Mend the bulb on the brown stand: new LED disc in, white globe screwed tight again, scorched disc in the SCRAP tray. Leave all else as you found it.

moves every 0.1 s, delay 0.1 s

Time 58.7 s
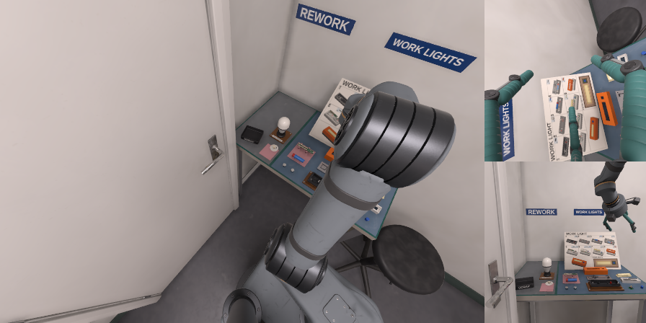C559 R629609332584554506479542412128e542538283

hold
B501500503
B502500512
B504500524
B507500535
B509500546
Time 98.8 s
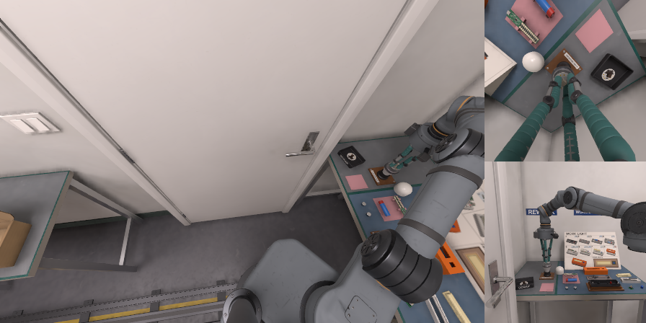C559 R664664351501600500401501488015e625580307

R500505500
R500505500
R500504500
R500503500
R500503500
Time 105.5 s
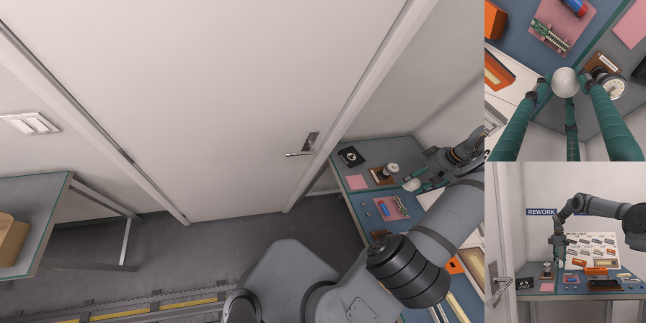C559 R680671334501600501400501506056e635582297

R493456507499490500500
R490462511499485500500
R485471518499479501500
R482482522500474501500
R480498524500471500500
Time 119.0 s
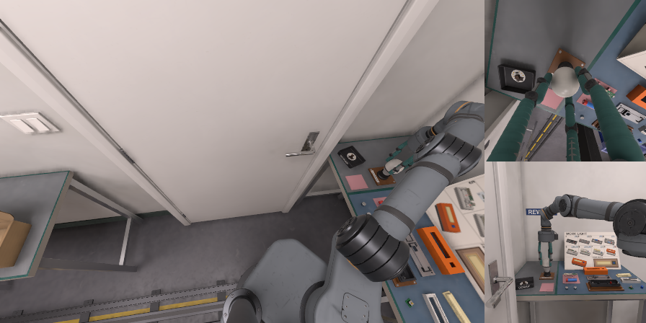C559 R665668351500600501598500481057e621588311

R500500499499502500515
hold
hold
hold
hold
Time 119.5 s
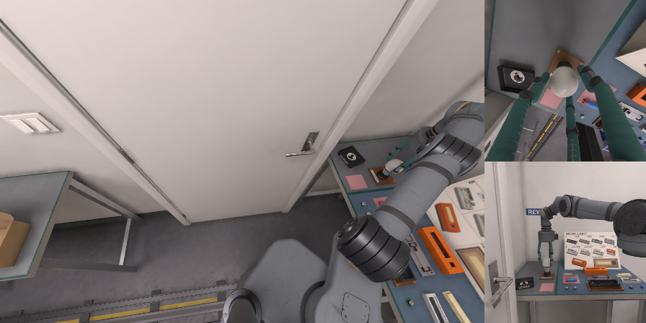C559 R666668350500600500598500479072e622588311

hold
hold
hold
R500497501500500500513
R500493501
R500488500
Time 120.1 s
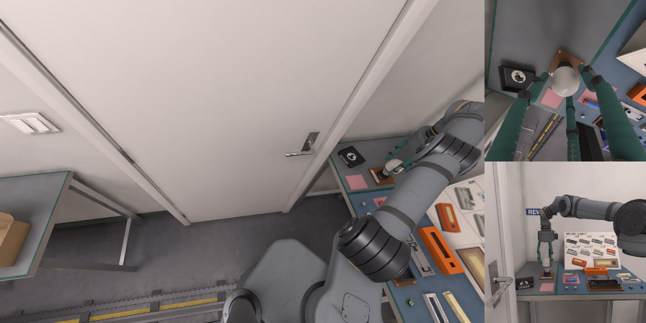C559 R665667351500600500598500479074e622588311

R500484499
R500479499501499499500
R499476499502498498515
R498475498505496496500
R497476497507493494500
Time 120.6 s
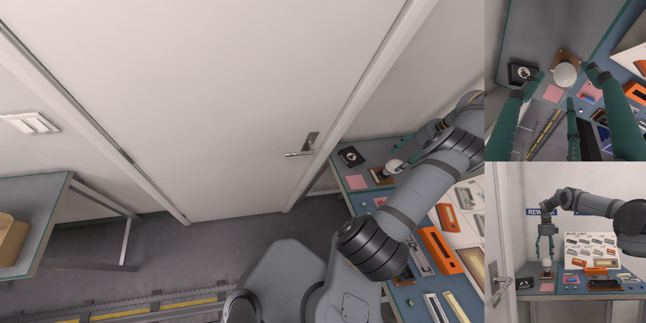C559 R665655350504600504598497482095e617578309

R495478496509490490500e466459484
R495480495511488487500
R494481494512487484500
R494482493512486482500
R495483493512487481500
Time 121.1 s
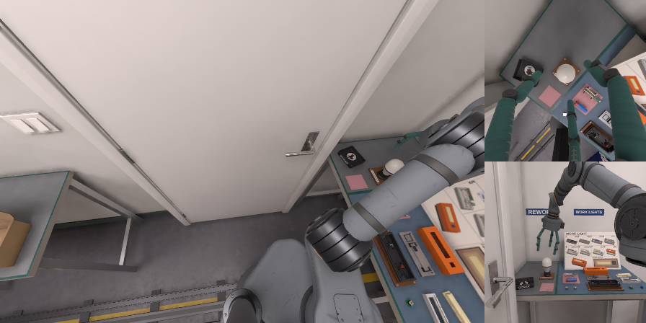C559 R662644348525593529596473502100e596558297

R496485493510488482500
R497487493508491484500
R498489495506493487500
R499493496504495491500
R500496497502497495500
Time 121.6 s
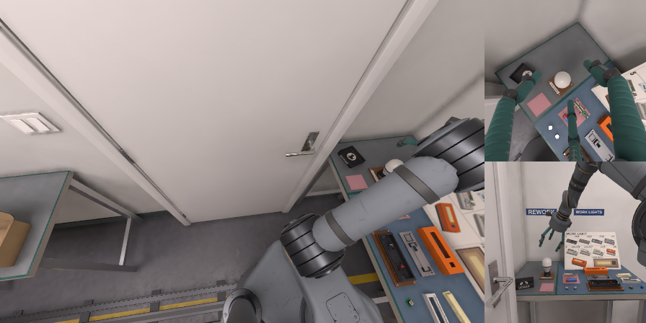C559 R660638345542578546585448511100e583553288

hold
R501500500500500499500
hold
hold
R500500500
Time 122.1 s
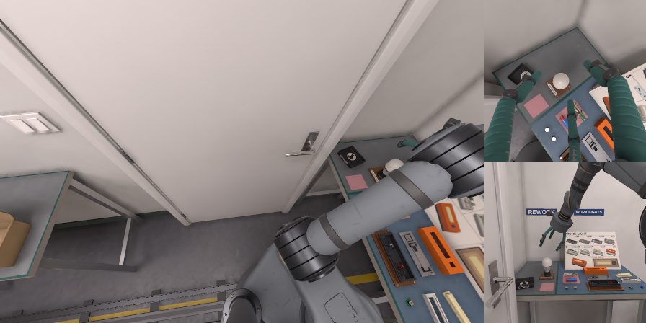C559 R660637345544576548583445512100e581554286

hold
hold
hold
hold
hold
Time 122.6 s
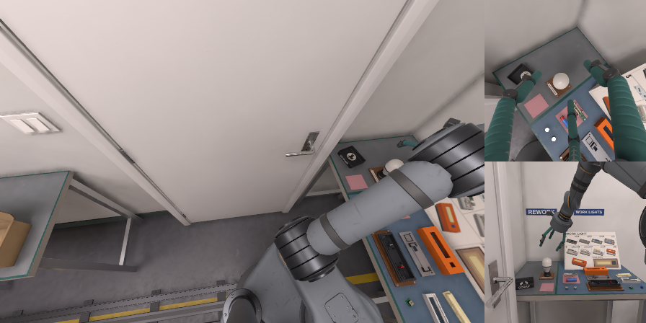C559 R660637345544576548583445512100e581554286

hold
hold
hold
hold
hold
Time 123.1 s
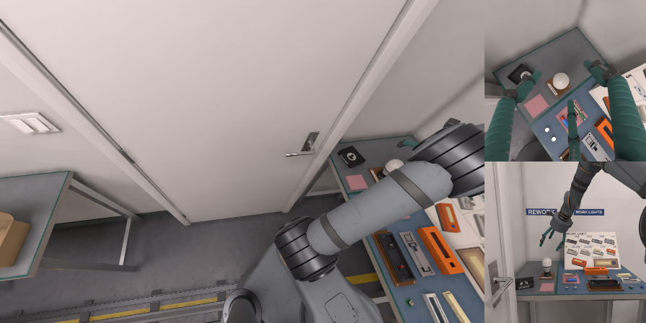C559 R660637345544576548583445512100e581554286

done
